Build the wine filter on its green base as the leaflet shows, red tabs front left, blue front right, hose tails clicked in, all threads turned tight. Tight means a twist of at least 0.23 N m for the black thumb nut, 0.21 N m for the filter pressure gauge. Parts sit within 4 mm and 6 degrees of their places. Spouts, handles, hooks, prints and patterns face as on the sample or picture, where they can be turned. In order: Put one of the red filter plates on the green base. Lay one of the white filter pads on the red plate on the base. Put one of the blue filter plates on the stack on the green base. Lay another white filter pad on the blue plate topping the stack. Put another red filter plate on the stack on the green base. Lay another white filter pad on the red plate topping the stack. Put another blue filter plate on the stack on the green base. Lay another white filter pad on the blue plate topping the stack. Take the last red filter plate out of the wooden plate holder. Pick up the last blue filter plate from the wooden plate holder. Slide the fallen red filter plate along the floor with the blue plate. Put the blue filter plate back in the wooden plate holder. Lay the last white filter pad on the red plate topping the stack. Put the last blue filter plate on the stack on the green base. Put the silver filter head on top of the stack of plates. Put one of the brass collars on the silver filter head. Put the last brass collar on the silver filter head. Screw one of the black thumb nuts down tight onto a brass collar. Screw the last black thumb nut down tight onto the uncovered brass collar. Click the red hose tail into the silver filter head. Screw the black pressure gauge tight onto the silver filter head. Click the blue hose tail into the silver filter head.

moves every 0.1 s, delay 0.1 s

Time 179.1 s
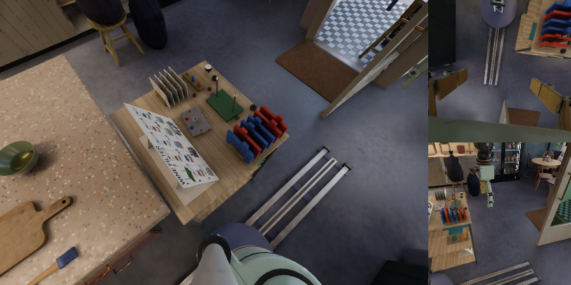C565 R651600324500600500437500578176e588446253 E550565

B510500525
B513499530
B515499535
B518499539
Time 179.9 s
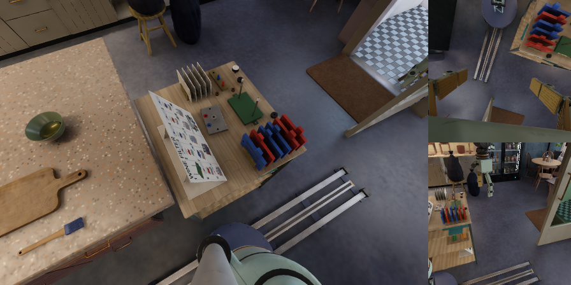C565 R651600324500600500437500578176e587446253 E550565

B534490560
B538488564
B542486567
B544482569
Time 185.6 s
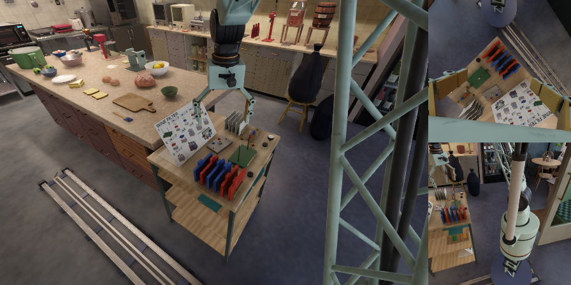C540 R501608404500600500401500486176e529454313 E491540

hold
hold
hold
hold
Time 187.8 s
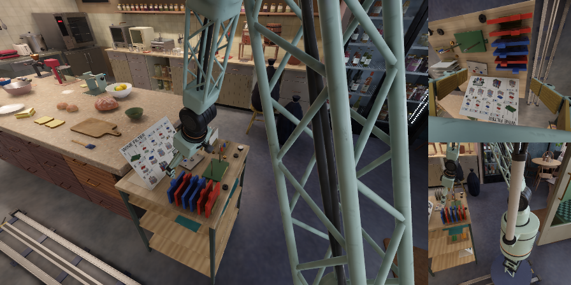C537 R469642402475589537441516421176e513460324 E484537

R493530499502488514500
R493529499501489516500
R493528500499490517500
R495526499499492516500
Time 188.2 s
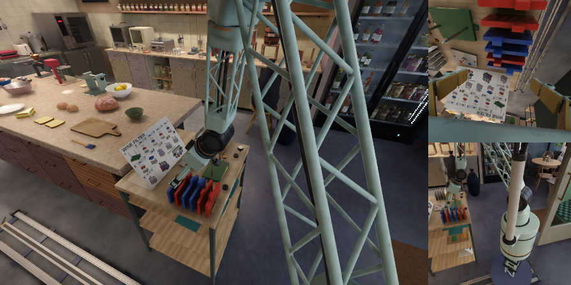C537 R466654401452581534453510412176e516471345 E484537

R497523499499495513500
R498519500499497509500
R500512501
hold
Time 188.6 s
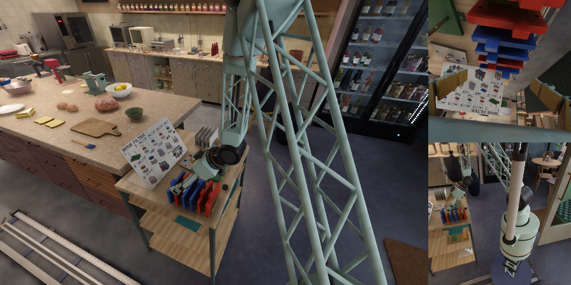C537 R464664401436571529460501408176e520486364 E484537

hold
hold
hold
hold
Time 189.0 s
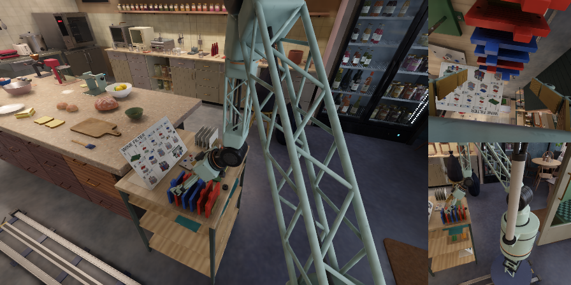C537 R464665401435571528460500408176e521488366 E484537

R500507500
R500513500
R501520500
R502522499
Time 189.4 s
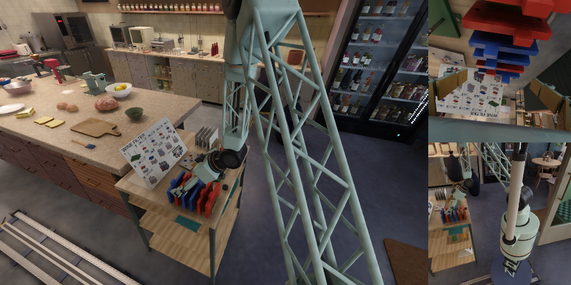C537 R464669401435571528460500408176e521490368 E484537

R501520499
R501515499
R501507499
hold
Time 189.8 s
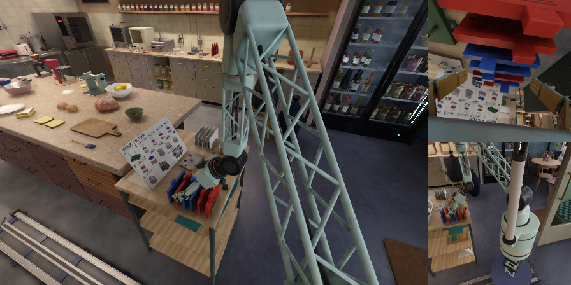C537 R464676401435571528460500408176e520498376 E484537

hold
R500500500500500500467
hold
hold
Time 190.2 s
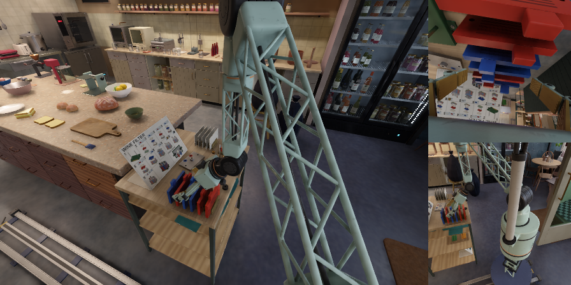C537 R465677401435571528460500408176e520499376 E484537

hold
hold
hold
hold
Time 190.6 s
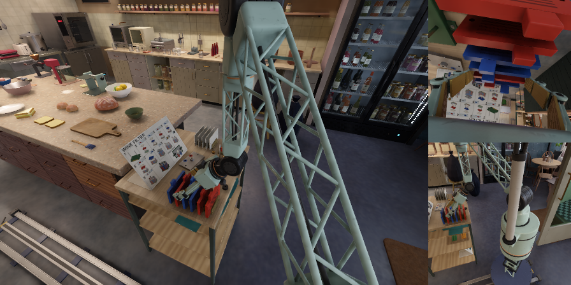C537 R465677401435570528460500408150e520499376 E484537

R500500500500500500492
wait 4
R499490500
R500477501
R500460500
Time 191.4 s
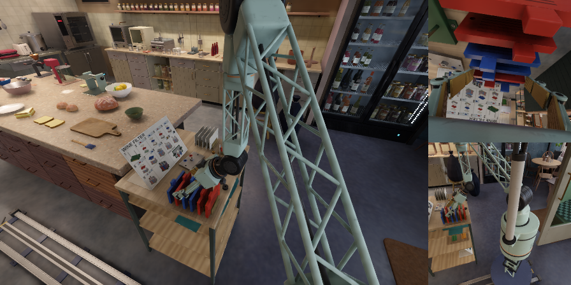C537 R464674401435570528460500408150e520498375 E484537

R501448500500501500500
R503445502499504499500
R506448505499508498500
R510455510497514496500
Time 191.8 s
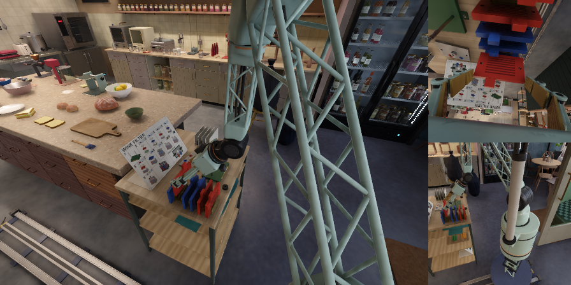C537 R465653402438572530456499410150e523479356 E484537

R518464516495525495500
R523476520493533494500
R524490520492535495500
R522499519491533497500
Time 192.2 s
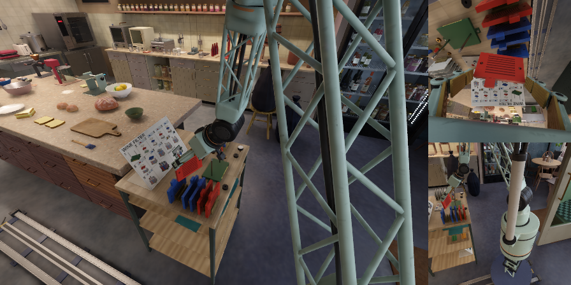C537 R474639408457580543426495433150e523463334 E484537

R520503517491530499500
R519504515491528500500
R517504514491527501500
R516505514490527503500
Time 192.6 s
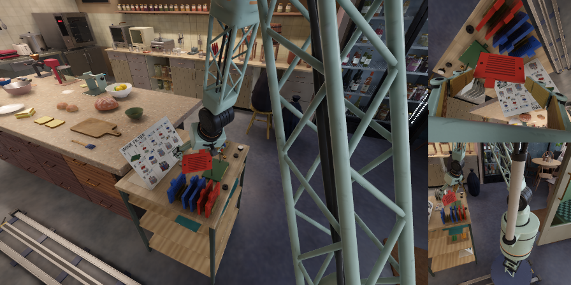C537 R482641415477586545404489473150e519461329 E484537

R516504514490526505500
R515503512492522505500
R511502509494516504500
R509501507496511504500
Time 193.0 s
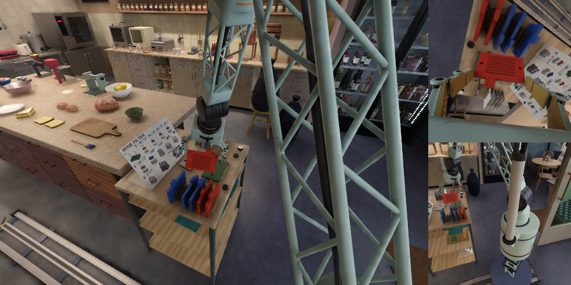C537 R488643420487591538402481510150e519463332 E484537

R508501506497510504500
R506501505497510504500
R506501505496510504500
R508501506495510504500
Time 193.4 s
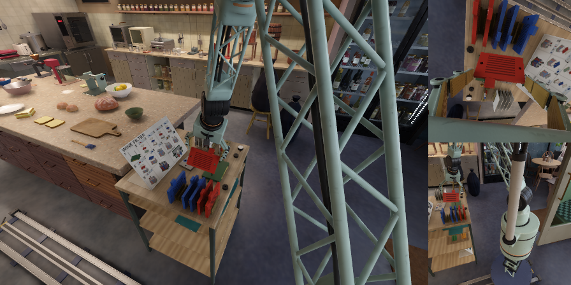C537 R491643423487593535407477527150e520464334 E484537

R510502508493516507500
R513503511490523511500
R516503514488527514500
R516503515487529517500
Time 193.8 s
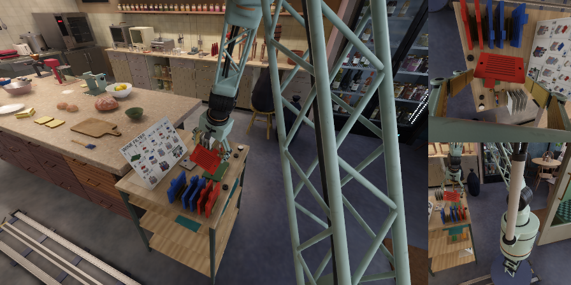C537 R496645426484595527422471556150e524466338 E484537

R516503514487530518500
R517504515487530520500
R517503515487530521500
R518503515488529522500
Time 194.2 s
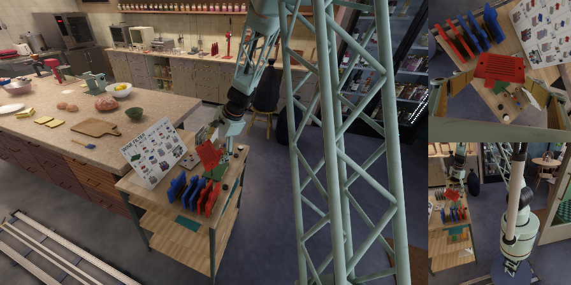C537 R503646432468593518464471589150e535471348 E484537

R517503515488529523500
R517503514488529524500
R517506514489528524500
R516511512491525522500
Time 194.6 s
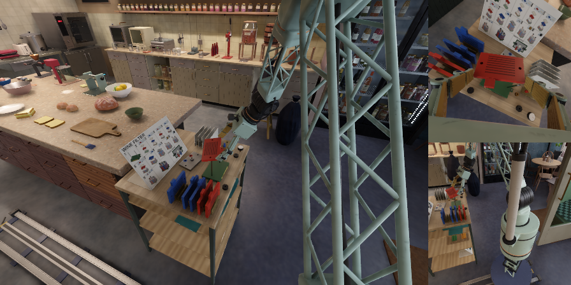C537 R510648439446582520515485598150e550478358 E484537

R512517509493519517500
R507520505496511510500
R503518502499505504500
hold
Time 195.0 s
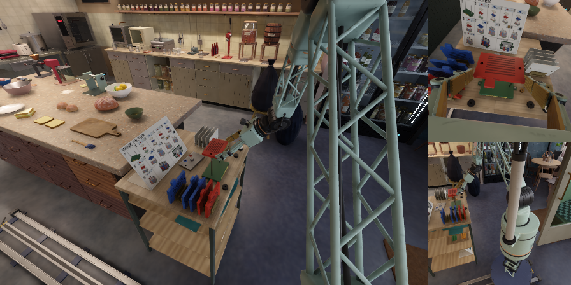C537 R514655443435571528540500592150e562488368 E484537

R500501498
hold
hold
R502504500499500501500
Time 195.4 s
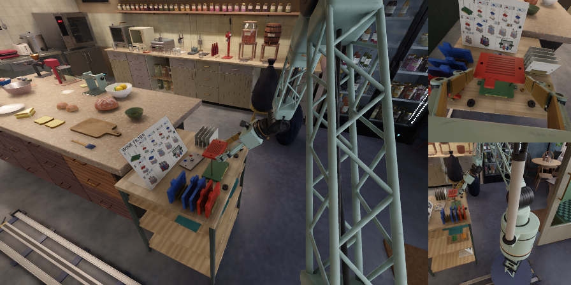C537 R514656442436571529540499592150e562489369 E484537

R504509500
R503514501500500502500
R501517500
R501528500
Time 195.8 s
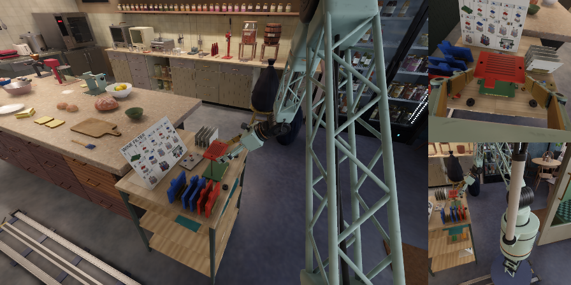C537 R515660443434569528540501592150e564492372 E484537

R500539499
R501546498
R500563498
R501565498
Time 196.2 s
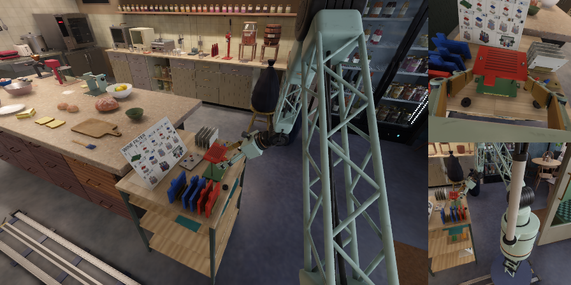C537 R515671444431565530540500592150e567502380 E484537

R499499500500499498500
R500499501501499501500
hold
hold
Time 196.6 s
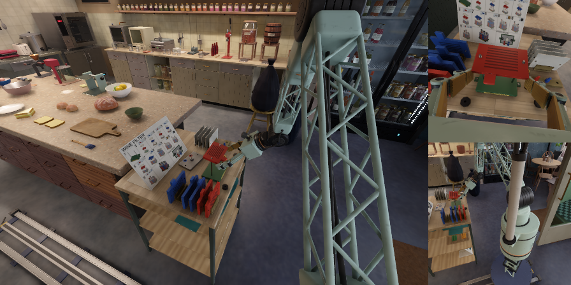C537 R515671444432567530540500592149e567503381 E484537

hold
R500498500499499499500
R500497499498499496500
R500496499498499494500
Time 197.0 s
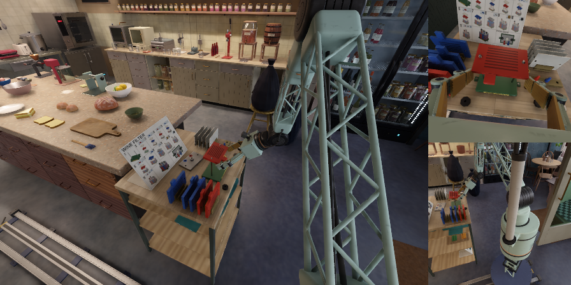C537 R515671443433568529540500592149e566503380 E484537

R500496500498500494500
R500496501498500494500
R500496501498500494500
R500497500498499495500
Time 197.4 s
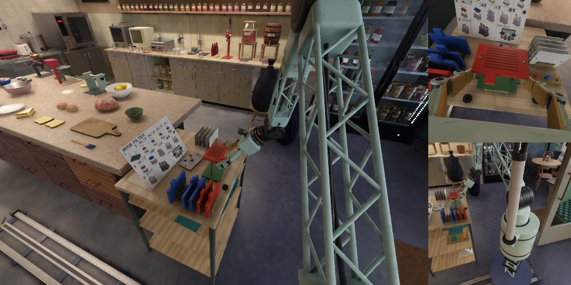C537 R515670443440575526540500592149e562498377 E484537

R500498500499500496515
R499499501500500498500
R499500500
hold
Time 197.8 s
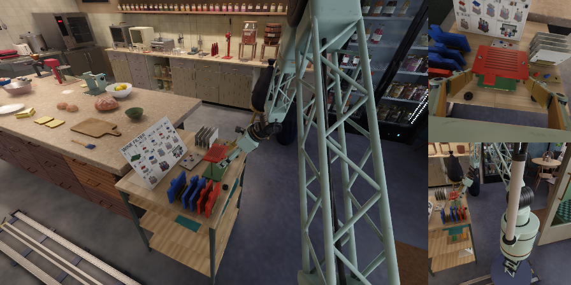C537 R515669444444579525540499592157e558494375 E484537

hold
hold
hold
hold
R493496503
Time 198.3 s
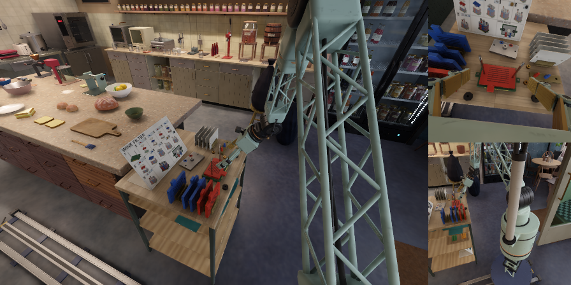C537 R515669444444579525539499592165e558495375 E484537

R485492506
R479490508
R477489510
R478489509500500500500
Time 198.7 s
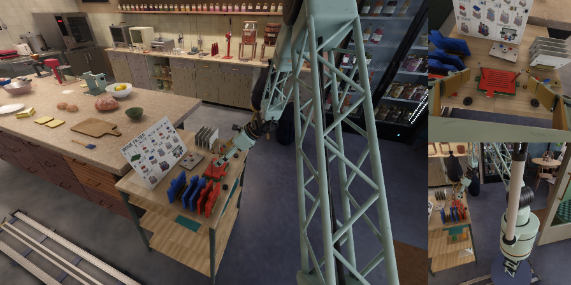C537 R510667446444579525539499592165e554493374 E484537

R483491507
R491494504
hold
hold
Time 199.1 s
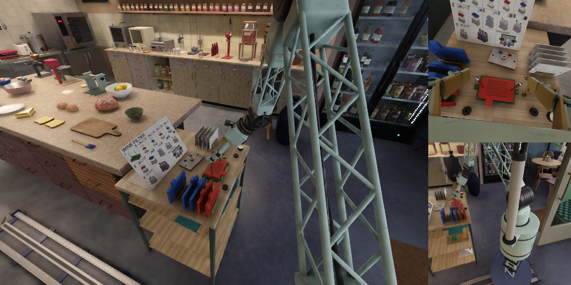C537 R503663449444579524539500592165e549492373 E484537

hold
R504492500
R508483502500500501511
R510483516500500502500
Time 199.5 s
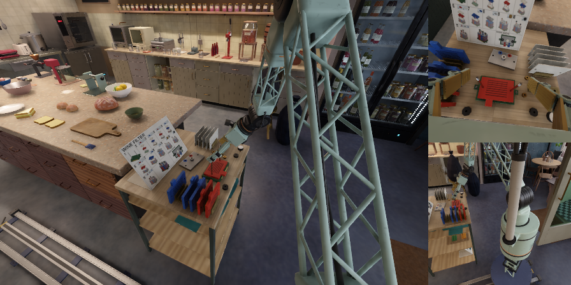C537 R503662449444579525539499592165e550491372 E484537

R508491534500500502500
R504502546500500503500
R501508548500501504500
R501512551501501504500
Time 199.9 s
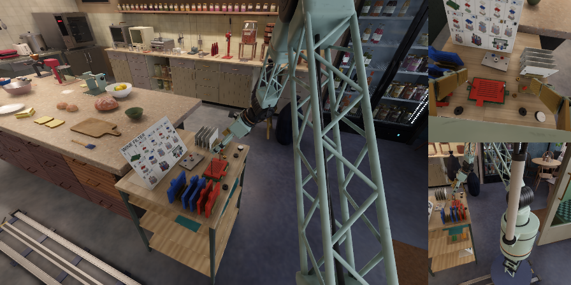C537 R507657461441577524539501592176e553494375 E484537

R501512551503501504500
R501511551
R500512551504502503500
R499512551504501503500
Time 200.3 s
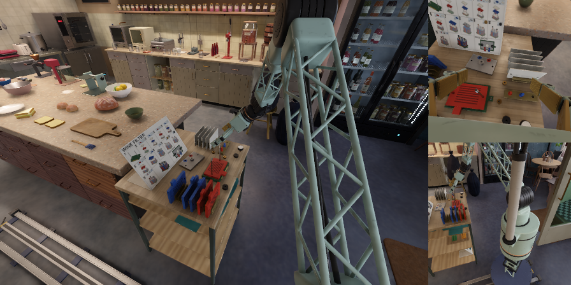C537 R507662483438575524539503592176e555509386 E484537

R500513551504501503500
R500517547504502503500
R500521540504502503500
R499523525504502502500
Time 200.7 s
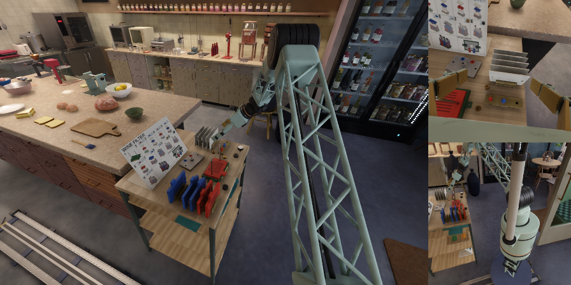C537 R508668504436572525538503592176e556526397 E484537

R499521511
R498512502
hold
R500500500
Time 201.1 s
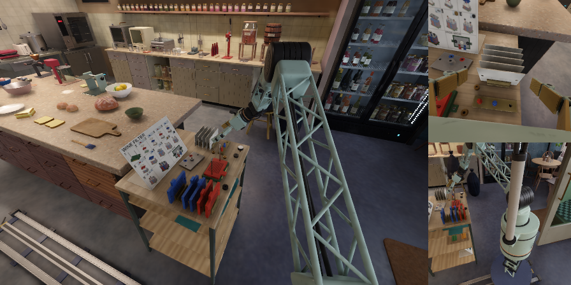C537 R508676510435571527539501592176e557535401 E484537

hold
hold
hold
R499500499
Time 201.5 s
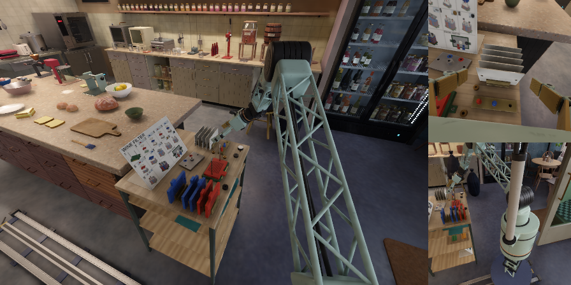C537 R508676510435570528540500592176e557535401 E484537

hold
hold
hold
R496507502
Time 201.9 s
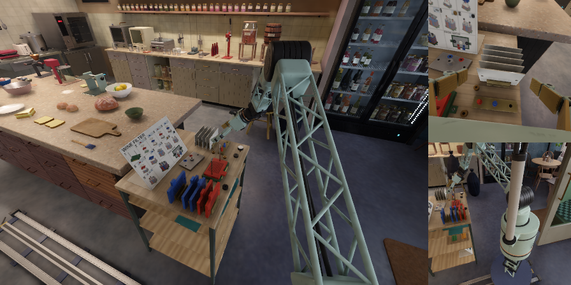C537 R508676510435570528540500592176e557534401 E484537

R492514505
R490519506
R492516504
R496509503
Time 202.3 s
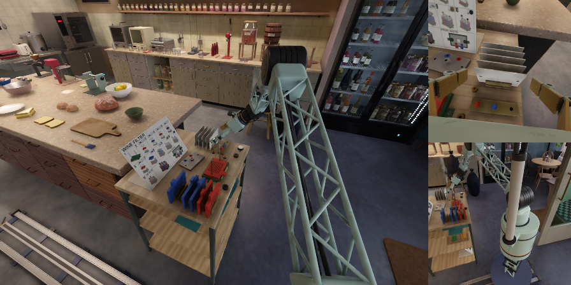C537 R505681512435571528540500592176e555539403 E484537

hold
hold
R500500499500500500472
R500500500
